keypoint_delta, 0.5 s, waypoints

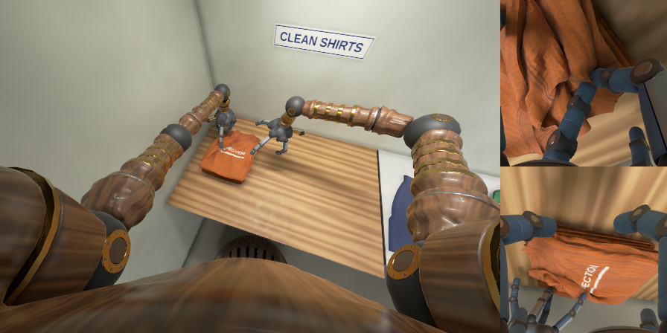R 117 746 574, -24 97 8, -78 -15 -61, 174, tips 0 -55 177, 60 0 179, 0 139 161, -137 0 162. L -154 847 733, -3 99 -14, -97 0 23, 0, tips 0 25 176, 116 0 177, 0 9 174, -116 0 177. Base. Head 5 60. Camera 1734, 0 87 50, 100 0 0

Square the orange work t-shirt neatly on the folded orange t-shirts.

R500500500503501503496499497t500499500i500501500m500500500r499500499 L498508503498500497498500497t500482489i500500500m499523481r500500500 B500500500
